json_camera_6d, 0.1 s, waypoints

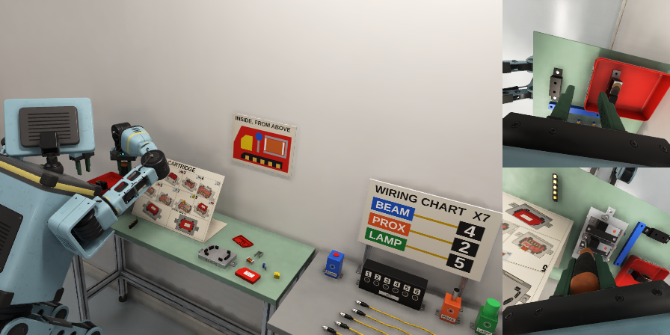R -589 26 1834, -6 91 41, -99 -2 -11, 29. L -839 17 1969, -6 92 40, 50 -32 81, 40. Base. Camera 979, 6 -92 -40
{"right": {"position": [-0.589, 0.026, 1.834], "rotation": [0.097, 0.414, -0.905, -0.993, -0.017, -0.114], "gripper": 0.029}, "left": {"position": [-0.839, 0.017, 1.969], "rotation": [-0.864, -0.249, 0.438, 0.500, -0.317, 0.806], "gripper": 0.040}, "base": [0.000, 0.000, 0.000]}

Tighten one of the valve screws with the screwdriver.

{"right": {"position": [-0.589, 0.027, 1.834], "rotation": [0.581, 0.368, -0.726, -0.812, 0.193, -0.551], "gripper": 0.000}, "left": {"position": [-0.839, 0.017, 1.969], "rotation": [-0.869, -0.236, 0.435, 0.492, -0.315, 0.812], "gripper": 0.040}, "base": [0.000, 0.000, 0.000]}
